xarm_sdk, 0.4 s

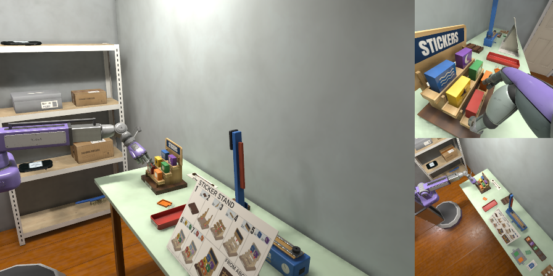R 742 -221 121, 46 -3 -89, -5 -100 0, 75, tips 15 3 122, 23 95 122, 6 92 123, -8 31 77, -18 32 69. Base. Camera 47 -1700 797, 56 76 -31, 81 -59 1
arm.set_servo_cartesian([742.5, -221.3, 121.4, 179.9, -27.7, -2.9])
arm.set_gripper_position(683)
arm.move_thumb(15.1, 3.5, 122.3)
arm.move_index(23.5, 94.9, 121.7)
arm.move_middle(6.4, 91.7, 123.0)
arm.move_ring(-8.4, 31.0, 77.2)
arm.move_little(-18.2, 32.2, 68.7)
base.move(0.0, 0.0, 0.0)

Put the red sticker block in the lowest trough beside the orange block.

arm.set_servo_cartesian([729.9, -199.0, 192.4, 179.8, -27.7, -2.9])
arm.set_gripper_position(850)
arm.move_thumb(15.0, -9.3, 122.3)
arm.move_index(23.5, 102.9, 119.2)
arm.move_middle(6.4, 104.6, 123.1)
arm.move_ring(-8.4, 31.0, 78.1)
arm.move_little(-18.1, 32.4, 70.2)
